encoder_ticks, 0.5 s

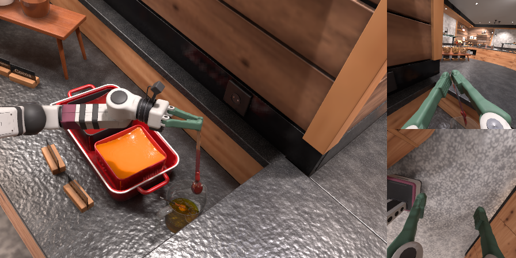R joints 26 57 67 53 -101 -12, 411 -569 171, 0 0 -100, 0 -100 0, 100. L joints 18 51 72 -53 18 -58, 609 437 377, 99 -16 3, -16 -93 34, 2. Torso joints 735. Camera 519 -242 1082, 8 68 -73, 99 5 16
2340,2698,2810,2647,895,1912,100,2251,2624,2871,1448,2255,1391,2,735

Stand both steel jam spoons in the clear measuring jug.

2339,2699,2810,2647,895,1912,100,2225,2510,2815,1625,2269,1101,0,735
